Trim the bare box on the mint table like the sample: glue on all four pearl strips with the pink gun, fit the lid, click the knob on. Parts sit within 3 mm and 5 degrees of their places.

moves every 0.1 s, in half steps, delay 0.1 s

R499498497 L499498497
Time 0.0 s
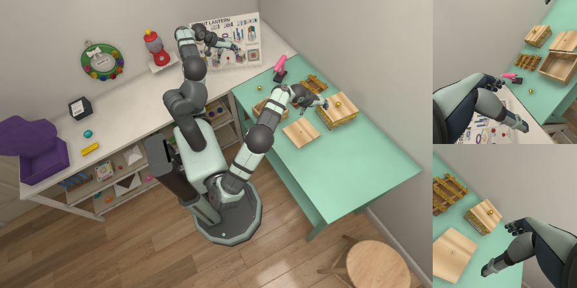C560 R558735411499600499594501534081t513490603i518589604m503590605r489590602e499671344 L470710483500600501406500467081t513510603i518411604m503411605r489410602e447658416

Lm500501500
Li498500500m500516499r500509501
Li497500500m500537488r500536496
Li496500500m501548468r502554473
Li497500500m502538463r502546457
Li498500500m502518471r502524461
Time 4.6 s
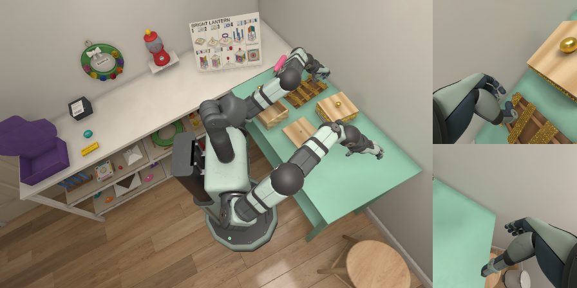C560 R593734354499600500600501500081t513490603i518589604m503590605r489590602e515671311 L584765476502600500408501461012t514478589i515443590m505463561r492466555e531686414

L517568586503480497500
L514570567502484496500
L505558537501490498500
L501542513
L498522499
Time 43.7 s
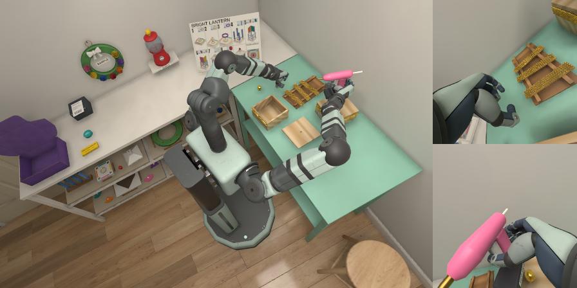C560 R596735442496534594600499505046t513509604i517567606m503567605r489567602e555688337 L539770482502600502429503430020t514483590i514438591m505463562r492467555e473675436

B505507452
B504505459
B504504467
B503504475
B502503483
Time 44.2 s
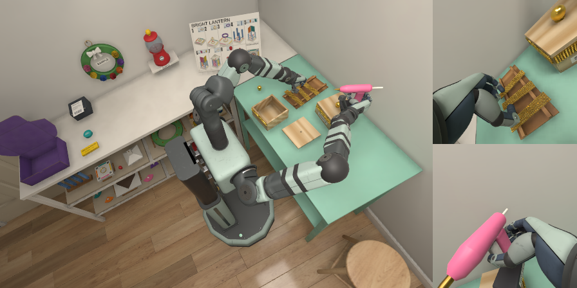C560 R607735422510534594599499489046t513509604i517567606m503567605r489567602e551688324 L558770470503600501419503441020t514483590i514438591m505463562r492467555e486675435

B501501491
hold
hold
L499498502
L514504517
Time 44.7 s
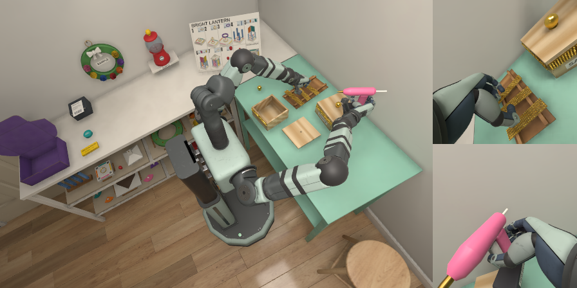C560 R609735419512534593599499487046t513509604i517567606m503567605r489567602e550688321 L561770468503600501418503443020t514483590i514438591m505463562r492467555e489675434

L534512537
L551520558
L561526569500498500500
L559538565
L547546552
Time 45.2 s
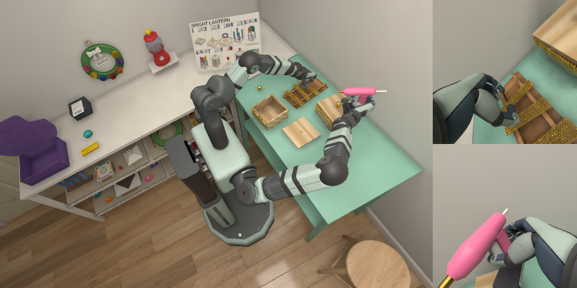C560 R609735419512534593599499487046t513509604i517567606m503567605r489567602e550689321 L573775481502600501418502443020t514483590i514438591m505463562r492467555e496685441

L524546530
L507536510
Rt500510500r501499500 L498518499
hold
hold
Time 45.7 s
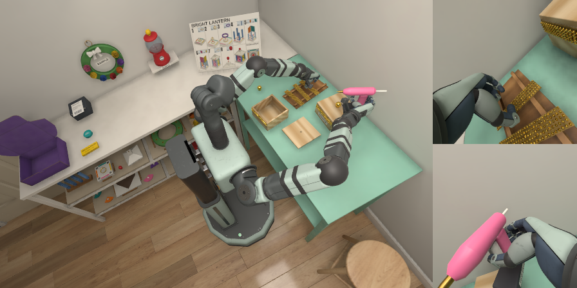C560 R609735419512534593599499487046t512508604i517567606m503567605r490567602e550688321 L578784487502600501418503443020t514483590i514438591m505463562r492467555e502697446

hold
hold
Rt502510499r500499500
hold
L499498497
hold
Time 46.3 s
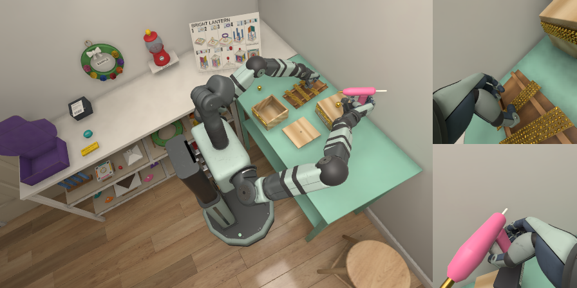C560 R609735419512534593599499487046t512508605i517566606m503567605r490567602e550688321 L578784487502600501418503443020t514483590i514438591m505463562r492467555e502697446

hold
hold
L497508497502500501500
L495518496
L495526496
L497528497501500498500
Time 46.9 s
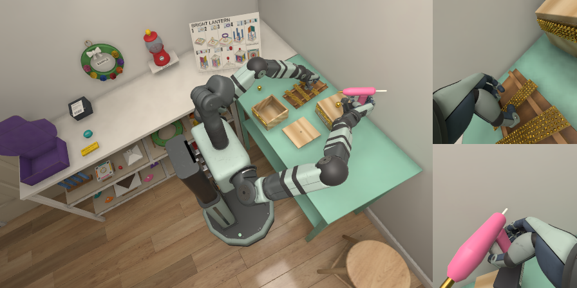C560 R609735419512534593599499487046t512508604i517566606m503567605r490567602e550688321 L578787486502600502418503443020t514483590i514438591m505463562r492467555e502698446

L497524497
Rt503510499 L496516498
hold
hold
L498498499
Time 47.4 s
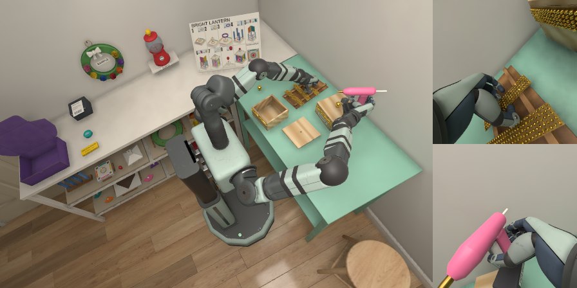C560 R609735419512534593599499487046t513509604i517566606m503567605r490567602e550688321 L578791486503600502418503443020t514483590i514438591m505463562r492467555e504701446

hold
Lt500498500i500501500
Lt500495500i500505500
hold
Li500505500
Li500505500
Lt500498500i500505500
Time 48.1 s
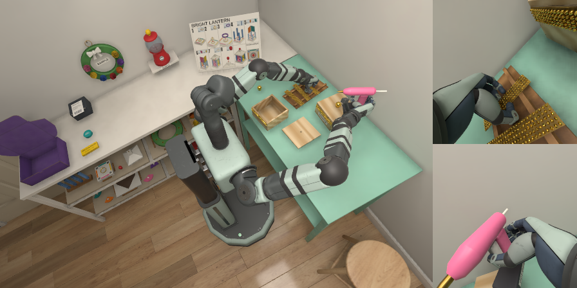C560 R609735419512534593599499487046t513509604i517567606m503567605r490567602e550688321 L578791486503600502418503443013t514479590i514443591m505463562r492467555e504701446

Lt500502500i500501500
Lt500499499i500502499m500500499r500499499
Lt500498499m500500497r500500498
Lt501496499i501504499r500500497
Lt501496499m500500497
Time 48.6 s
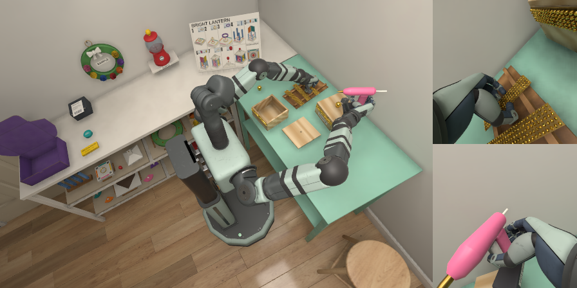C560 R609735419512534593599499487046t513509604i517567606m503567605r490567602e550688321 L578791486503600502418503443012t514479590i514445591m505463561r492466554e504701446

Li501505499m500500497r500500498
Lt500496499r500500498
Li500506498m500500498r500501499
Rt501510500 Lr500501499
Lr500501499
hold
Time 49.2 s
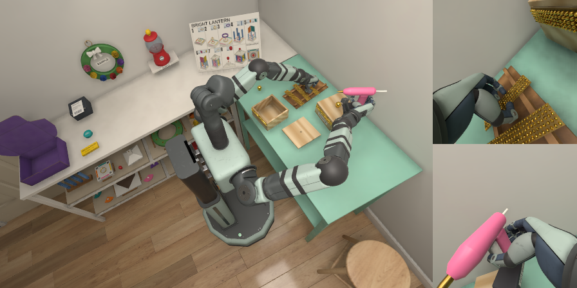C560 R609735419512534593599499487046t513509604i517567606m503567605r490567602e550688321 L578791485503600502418503443011t514478591i514445592m505463557r492467551e504701446

Li501506498r500501499
Lr500501499
hold
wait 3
R489496491500504500500 L498482499
R478496481500508500500 L496462498
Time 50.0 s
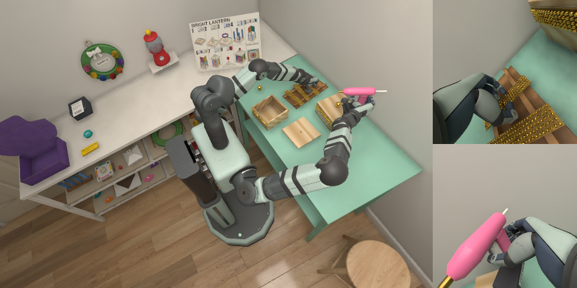C560 R609735419513534593599499487046t513508605i517566606m503567605r490567602e550688321 L578791485502600502418503443011t514478591i514445592m505463557r492468550e504701446

R465496471500514500500 L496434489492494492500
R459496464500518500500 L490416478479486482500
R456496465500518500500 L485412460457472470500
R457496470500516500500 L480418445436462463500
R459498475500514500500 L479424438424458464500
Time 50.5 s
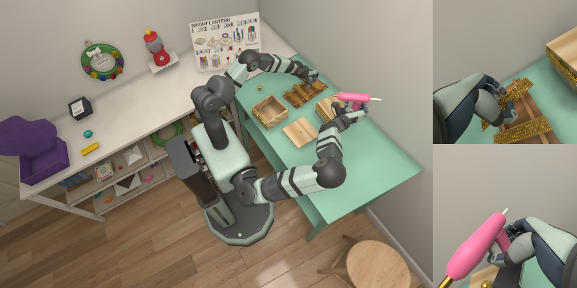C560 R600735411525534591596499473046t513508605i517566606m503567605r490567602e546684318 L576773479519596482428501431011t514478591i514445592m505463557r492468550e495689448

R461498480500514500500 L480426436419460471500
R461498485499512502500 L483428435416462478500
R461496489499512502500 L483428435413464488500
R462496496500510500500 L483430435411466498500
R466496502 L483432434412466507500
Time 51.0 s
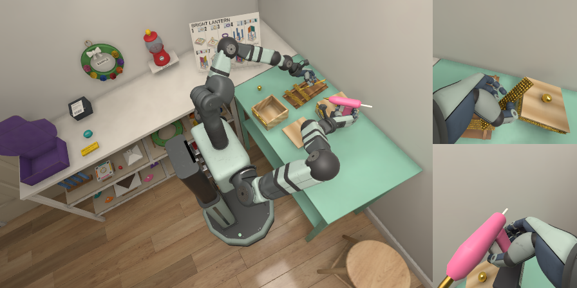C560 R591735407536535587593500462046t513508605i517566606m503567605r490567602e542679322 L573753461552556435452456424011t514478591i514445592m505463557r492468550e474681463

R470498509502504501500 L483432434412468516500
R475500511 L484432432413470523500
R476500514 L484432432416470533500
R478498514 L485434434421474540500
R482498512 L489444447437480538500
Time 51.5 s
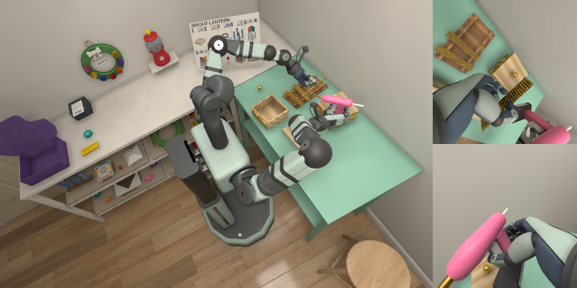C560 R584735410538534586592500460046t513508605i517566606m503567605r490567602e539676331 L569734443567511426484405472011t514478591i514445592m505463557r492468550e464684471

R488498508 L491462461457486529500
R494498504 L494480480478492514500
hold
L499498497
L499498497500502500500
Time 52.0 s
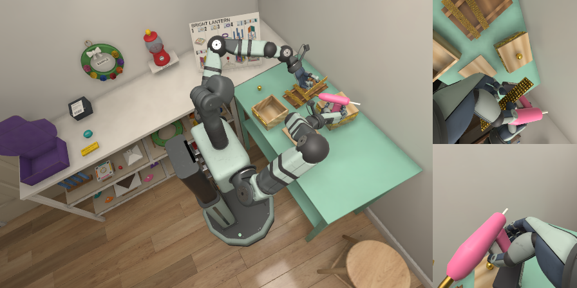C560 R582735412538534586592500460046t513508605i517566606m503567605r490567602e537676335 L568727437572503431502400498011t514478591i514445592m505463557r492468550e462685473

hold
L499500497
hold
hold
R498498495
R499498493 L498500495
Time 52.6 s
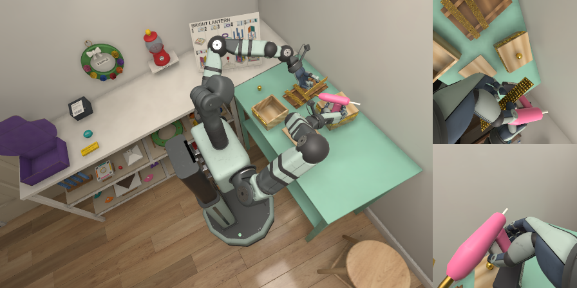C560 R582735412538534586592500460046t513508605i517566606m503567605r490567602e537676335 L568727437571503430502400498011t514478591i514445592m505463557r492468550e463686473

hold
hold
hold
R488500503
R477502507
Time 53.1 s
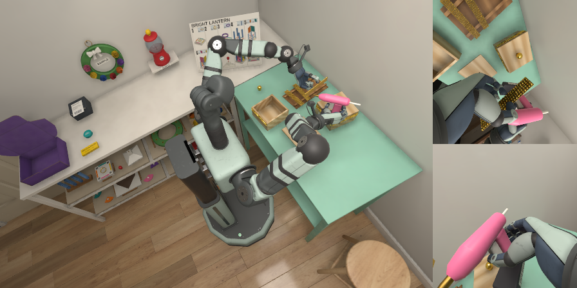C560 R582735411538534586592500460046t513508605i517566606m503567605r490567602e537676335 L568727436571503430502400498011t514478591i514445592m505463557r492468550e463686473

L498498499
R491498500
hold
hold
R496498498t503517498i500492499m500495499r499499500
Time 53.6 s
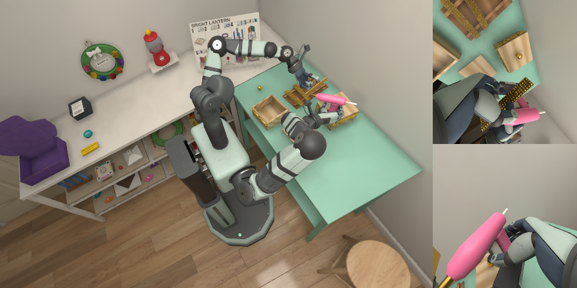C560 R580736413538534586592500460046t513508605i517566606m503567605r490567602e536675338 L568727436571503430502400498011t514478591i514445592m505463557r492468550e463686473

Rt503526495i500487497m500492498r499498500
R499498502t504533492i500483497m500490498r499496500
R507498505i500483496m501489497
R517498510t503527493i499483497r501496499
R528498517i499483496m501490497r501495499
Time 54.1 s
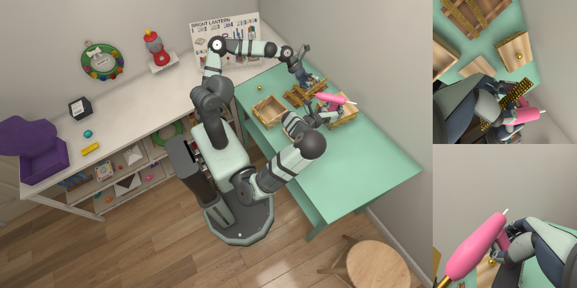C560 R581736414538534586592500460036t514516604i518564605m504564605r489565602e536676338 L568727436571503430502400498011t514478591i514445592m505463557r492468550e463686473

R533498524
R534498526
R534498526
R534498526
R533498524
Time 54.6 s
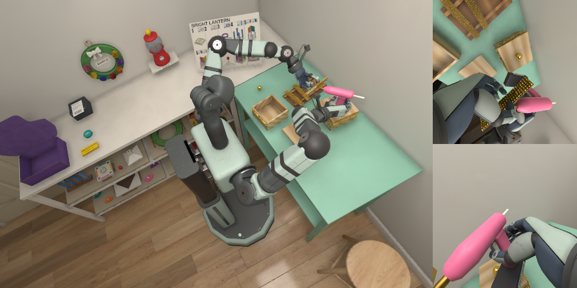C560 R590736421538534586592500460036t514515605i517563605m504563605r490563602e540679339 L568727436571503430502400498011t514478591i514445592m505463557r492468550e463686473

R532498523501500498500
R525498518
R517498512
R507498503
Rt501526492m500492498
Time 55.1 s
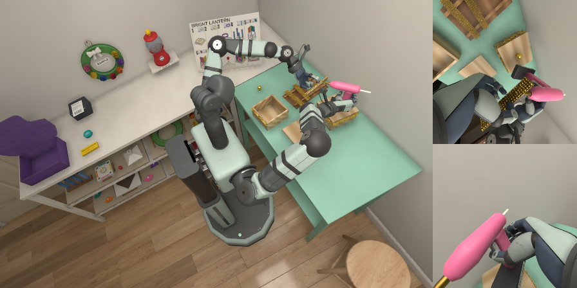C560 R597736427538534586592500460036t514515605i517563605m504563605r490563602e541683342 L568727436571503430502400498011t514478591i514445592m505463557r492468550e463686473

hold
hold
R502496501t501523494i500486497m500493499r500498500
R505496504t501518496i501489498m500494499
R507498505t501514497i501492498m500495499r500499500
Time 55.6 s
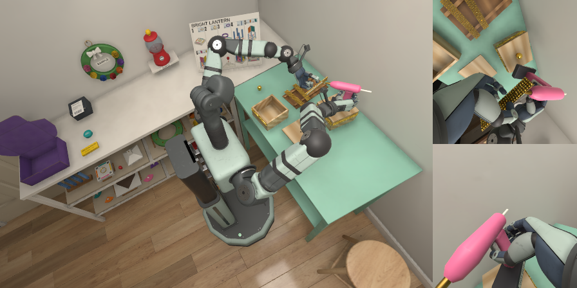C560 R598736427538534586592500460036t513515604i517563605m503564605r489564602e542683343 L568727436571503430502400498011t514478591i514445592m505463557r492468550e463686473

R505498502t501511498i500493499m500496499
R504498500t501510498i500494499m500497499r500499500
R504498500t501510499i500495500r500499500
R504498502t501510499
R503498497i500495499r500499500
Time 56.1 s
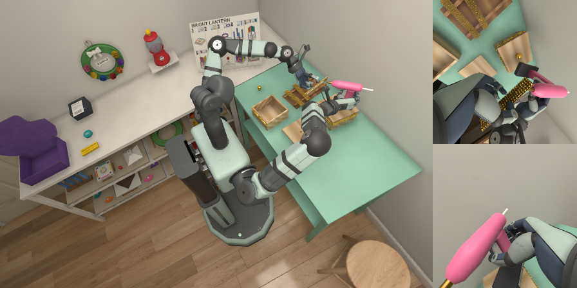C560 R600736428538534586592500460043t512510604i518565605m503565605r489565602e542684344 L568727436571503430502400498011t514478591i514445592m505463557r492468550e463686473

R512498483t501511499i500495499m501497499
R520498470t501511499i500496499
R514498473m500497500r500499500
R504498486t502510500r500499500
hold
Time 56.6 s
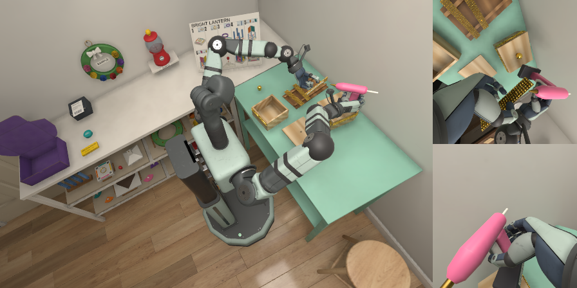C560 R603737424538534586592500460045t512509605i518566605m503566605r489566603e543684340 L568727436571503430502400498011t514478591i514445592m505463557r492468550e463686473

Rr500499499
Rt502511499
hold
Rr499500500 L488498508
R501498494r500500501 L468498532
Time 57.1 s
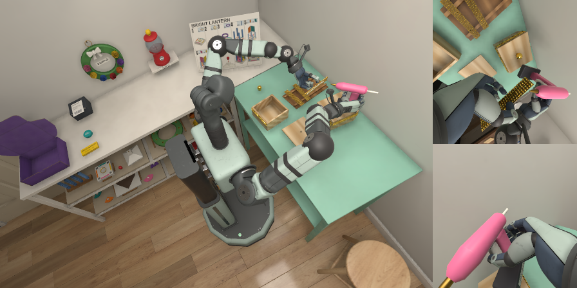C560 R603736425538534586592500460045t512508605i518566605m503566606r489567602e543684340 L568727436571503430502400498011t514478591i514445592m505463557r492468550e463686473

R501498492500502500500 L446498562500502500500
R501496492 L427498586501504498500
R501496492 L416500596501504498500
R503498488 L412500599501504498500
R504498486 L412512590500504500500
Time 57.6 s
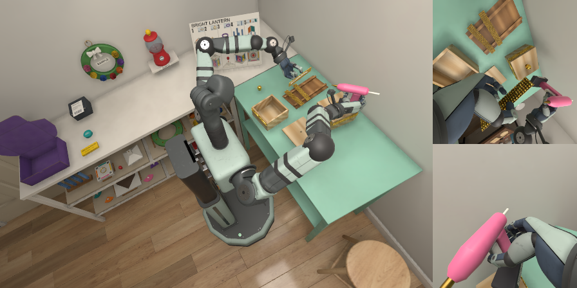C560 R604737423538534586591500459045t512509605i518566605m503566606r489567603e544684339 L552727457570503429501400498011t514478591i514445592m505463557r492468550e448689478

R505498485 L409534578500506500500
R504498486 L408558555
R503498488 L411580533501504498500
R502496490 L424584514501504498500
R502496490 L439572504
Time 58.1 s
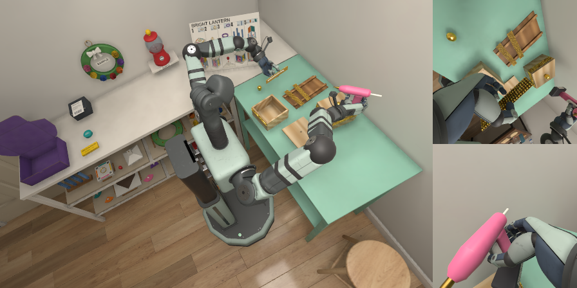C560 R605737421538534586591500459045t512509605i518566605m503566606r489567603e544684337 L528742473567502426500400498011t514478591i514445592m505463557r492468550e429697482

R502498490 L453558501e472542509
R502498490 L458554501500502500500e470580519
R501498492 L446566503e464628521
R503498493 L430586504500502500500
R502498490 L431598498502504501500e471638496
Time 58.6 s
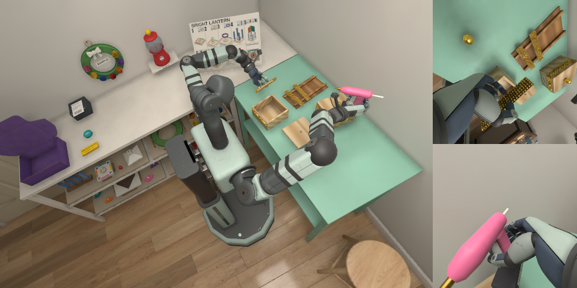C560 R606737419538534586591500459045t512509605i518566605m503566606r489567603e545684336 L515759474566501425500400498011t514478591i514445592m505463557r492468550e419717486

R504496486 L442600487502504501500e473588486
R504498486 L466580483e481534489
R503498488 L489556480e491496496
L502528486e501484503
L501510492
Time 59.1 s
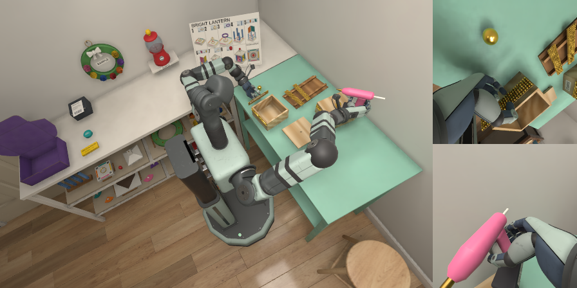C560 R607737417538534586591500459045t512509605i518566605m503566606r489567603e545684334 L506780472565501424500400498011t514478591i514445592m505463557r492468550e412738484

R499498497
hold
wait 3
L499496497
hold
hold
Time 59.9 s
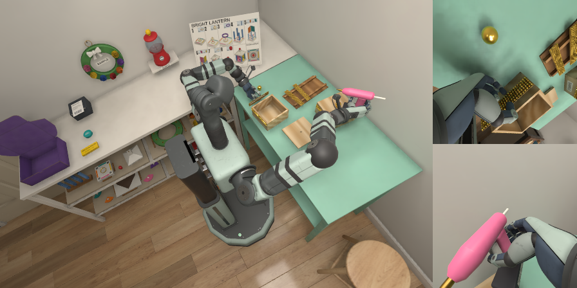C560 R608737417538534586591500459045t512509605i518566605m503566606r489567603e545684333 L506781471565502424500400498011t514478591i514445592m505463557r492468550e413738484

L501498492
L506498485498500499500
L509500480
L510500478498502499500
L507498484
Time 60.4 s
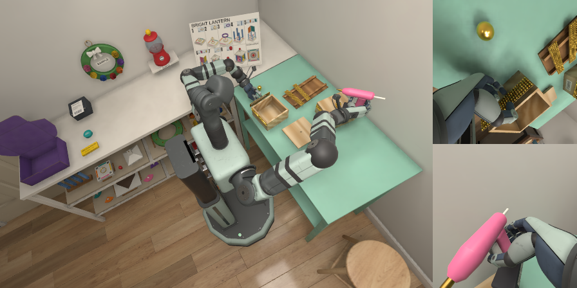C560 R608737417538534586591500459045t512509605i518566605m503566606r489567603e545684333 L508781469565501424500400499011t514478591i514445592m505463557r492468550e413737485

L503498488
L501498494
hold
hold
L497498497
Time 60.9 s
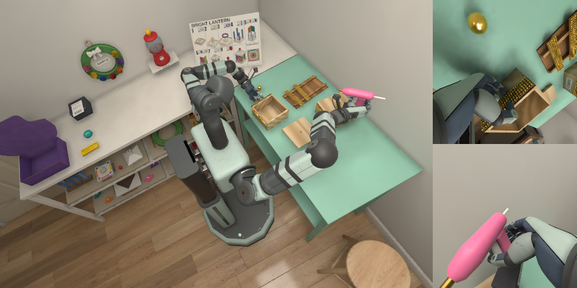C560 R608737417538534586591500459045t512509605i518566605m503566606r489567603e545684334 L509781467564500423499400499011t514478591i514445592m505463557r492468550e414735485

hold
L498498495501498498500
hold
L501498494
L501498492
R500498496 L502498490
